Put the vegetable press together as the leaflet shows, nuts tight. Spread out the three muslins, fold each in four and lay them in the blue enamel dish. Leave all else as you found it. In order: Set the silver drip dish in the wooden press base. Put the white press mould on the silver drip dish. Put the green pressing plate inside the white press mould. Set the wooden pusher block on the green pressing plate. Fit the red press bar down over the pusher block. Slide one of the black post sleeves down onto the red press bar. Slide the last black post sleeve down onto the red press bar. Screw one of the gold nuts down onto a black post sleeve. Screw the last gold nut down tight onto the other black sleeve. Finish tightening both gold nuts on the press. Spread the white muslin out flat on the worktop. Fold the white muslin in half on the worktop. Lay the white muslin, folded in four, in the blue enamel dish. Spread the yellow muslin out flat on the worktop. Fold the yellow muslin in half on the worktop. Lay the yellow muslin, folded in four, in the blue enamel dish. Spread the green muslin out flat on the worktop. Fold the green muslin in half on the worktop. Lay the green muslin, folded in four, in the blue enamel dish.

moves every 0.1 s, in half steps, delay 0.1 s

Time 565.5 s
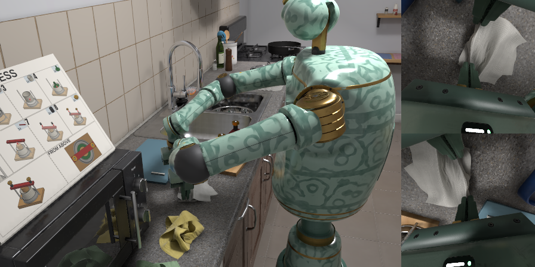C523 R473675555500600502404501473003e521604606 L479679533493596525596500527002e492601452

R477522514481498497500 L476498512480498495500
R484514510485500498500 L484498508485498498500
R493508504 L491498504
R498502501
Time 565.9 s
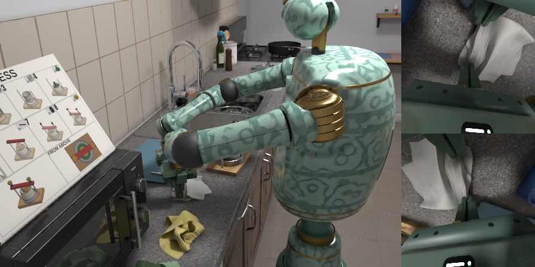C523 R469678557503600491404500472003e523607607 L476679535495599515596500528002e491599460

hold
hold
R502498499500500500511 L502500499499500498500
R502498499500500500523
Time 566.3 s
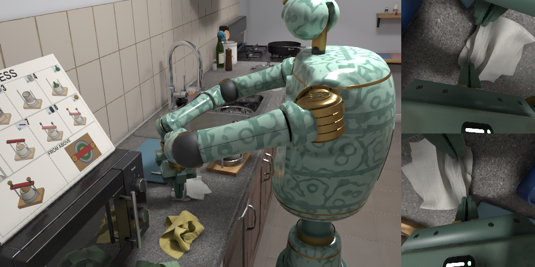C523 R469679557503600491404500472005e523608607 L475679535495599515596500528002e491599461

R500496500
R500490500
R499480504500498500500
R499470513500496500505
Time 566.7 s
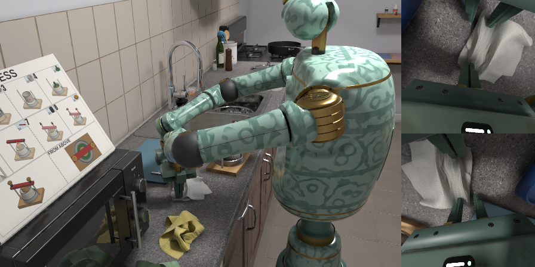C523 R469676557503600491404500472026e522607608 L475679535496599514596500528002e491599461

R498450523502492501500
R498432533502488501503
R503428543502480499500
R507434552502474499500 L500496500
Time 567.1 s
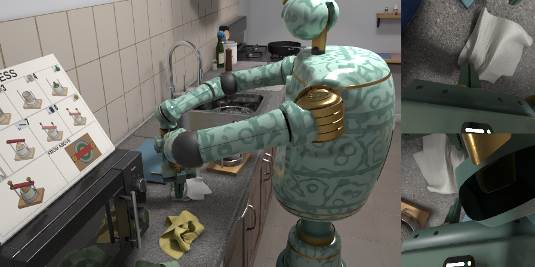C523 R468666563502600492406500465034e523602612 L475679535496599514596500528002e491599461

R511438559502470501500 L498484501498496501500
R512442563502470501506 L499466502498494499500
R514446562502470501500 L497448505495492497500
R516448562502468501500 L494434508495490497500
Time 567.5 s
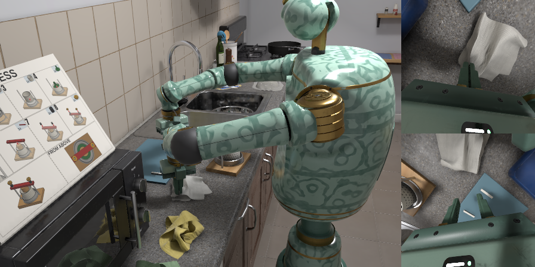C523 R471652577503600495418499443040e528594624 L475672536496599513595499532002e490595462

R515456556504466501500 L490428511496486499500
R513460550504466501503 L489426513496482499500
R514466546505466503500 L488428516498478499500
R513470542503468505500 L486428518500476500500
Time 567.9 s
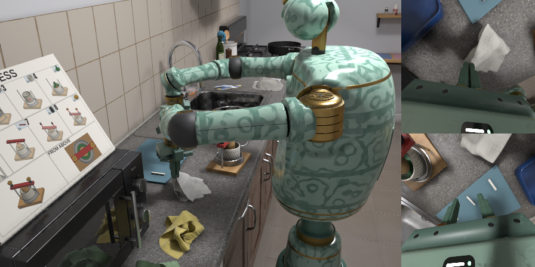C523 R473644587502600498432500426043e531590630 L473659538496599509591500541002e489587464

R508480531503474503500 L486430518500476500500
R506486521502482501500 L487430520500476500500e503450520
R503492510502490499500 L485430521500476500500e505450526
L485430521500476500500e507454525
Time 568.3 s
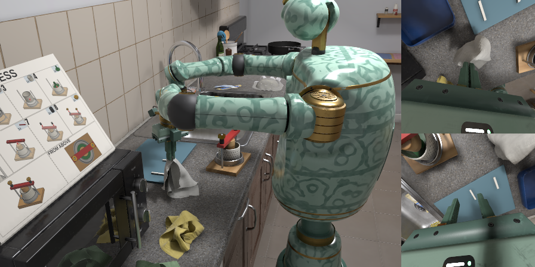C523 R475640593500600500446500416043e535589634 L469644542495599509582499557002e489577468

R502500499 L484428519500476500500e509454525
L488430518500476500500e512452524
L488430518502474501500e512454522
L490430517503472503500
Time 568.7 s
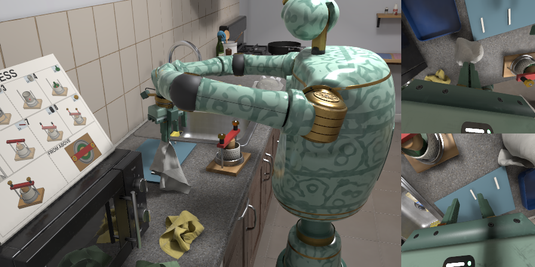C523 R475640593500600500446500416043e535589634 L466629546493599508571499571002e491567473

L490428517503470503500
L491430515503470503500
L495442512501476504500
L496458509501484502500
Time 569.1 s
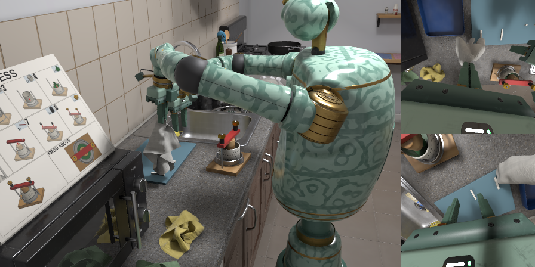C523 R475640593500600500446500416043e535589634 L464613550489599507552500585002e495556478

L497478505
hold
hold
hold
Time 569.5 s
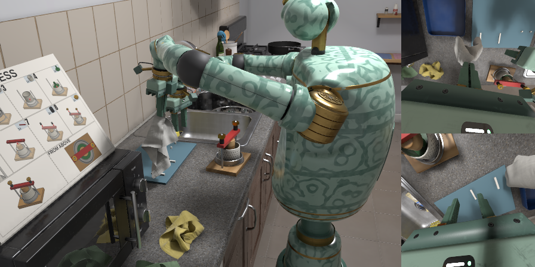C523 R475640593500600500446500416043e535589634 L463610551489599507550500587002e496554479

L502498499500498500500
hold
hold
hold
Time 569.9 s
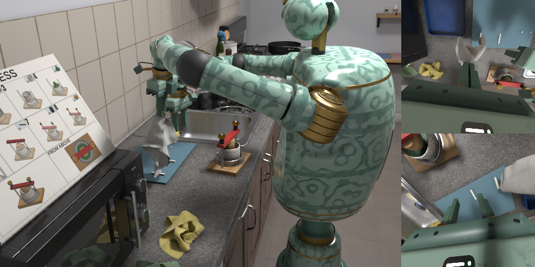C523 R475640593500600500446500416043e535589634 L464610551489599507549500587002e496554480

hold
hold
hold
hold
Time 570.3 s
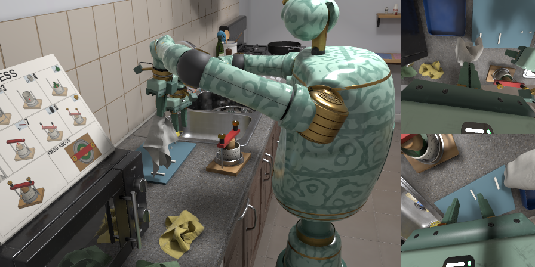C523 R475640593500600500446500416043e535589634 L464610551489599507549500587002e496554480

hold
hold
hold
hold
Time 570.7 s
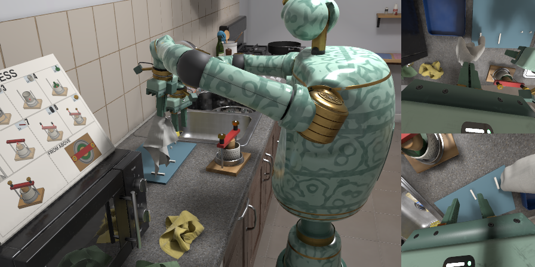C523 R475640593500600500446500416043e535589634 L464610551489599507549500587002e496554480

hold
hold
hold
hold
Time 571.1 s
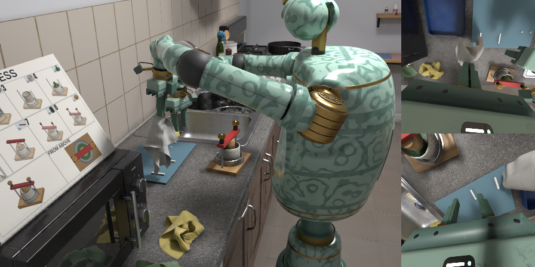C523 R475640593500600500446500416043e535589634 L464610551489599507549500587002e496554480

hold
hold
hold
hold
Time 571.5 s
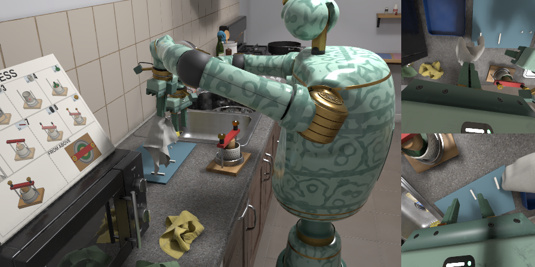C523 R475640593500600500446500416043e535589634 L463610551489599507549500587002e496554480

hold
hold
hold
hold
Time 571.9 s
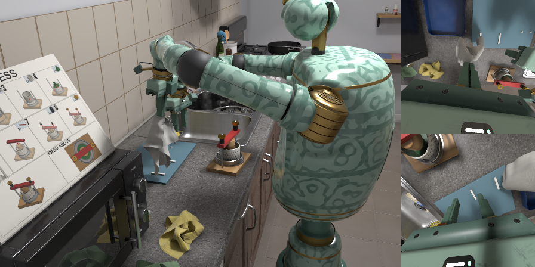C523 R475640593500600500446500416043e535589634 L463610551489599507549500587002e496554480

L511508493
L519518487
L530528482
L540536477499500498500
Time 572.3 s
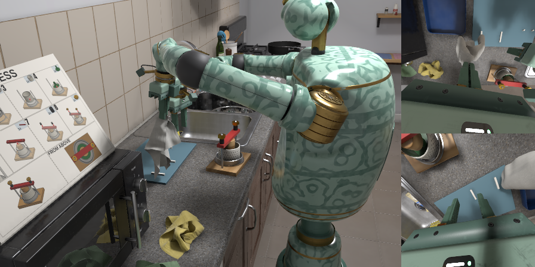C523 R475640593500600500446500416043e535589634 L466613549488599507549500587002e495554477

L543542474
L541544475497500497500
L541546477
L540546479499500496500
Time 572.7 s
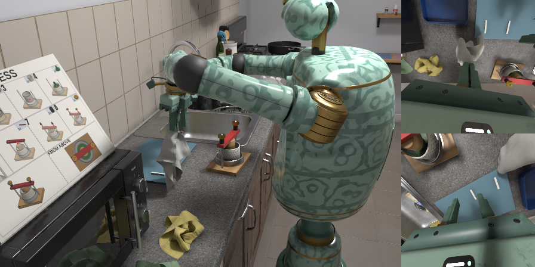C523 R475640593500600500446500416043e535589634 L475622544490599506549500587002e494556471

L540546477499500496500
L540546477497500497500
L538548478497500497500
L538548478497500497500
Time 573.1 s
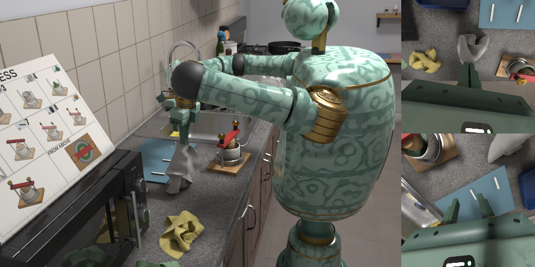C523 R475640593500600500446500416043e535589634 L483632539492600505549500587002e492558468

L538548480499500496500
L538548480499500496500
L536548478
L536550478499500498500
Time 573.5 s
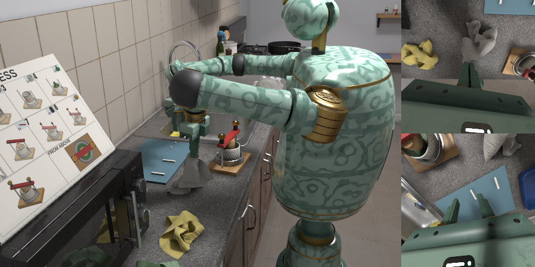C523 R475640593500600500446500416043e535589634 L491643535494600504549500587002e491563465

L536550480499500498500
L536550480498500499500
L536550480498500499500
L536550480499500496500
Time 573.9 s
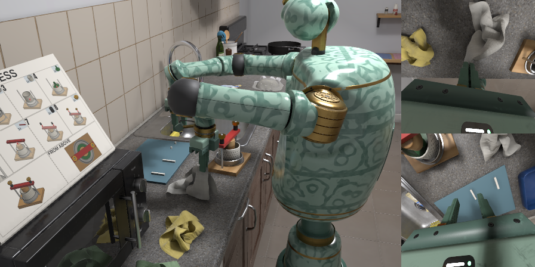C523 R475640593500600500446500416043e535589634 L498654531495600502549500587002e490568465

L534550481
L534552481499500496500
L534550481497500497500
L534552481
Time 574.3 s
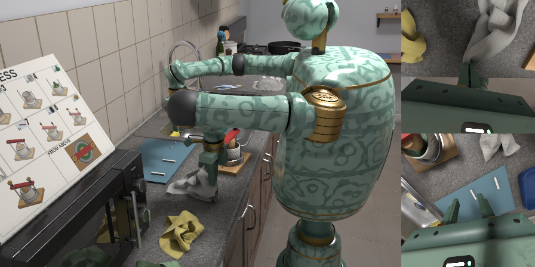C523 R475640593500600500446500416043e535589634 L507666526498600501549500587002e489576465

L534550481499500498500
L536546480
L530536482499500498500
L523526486
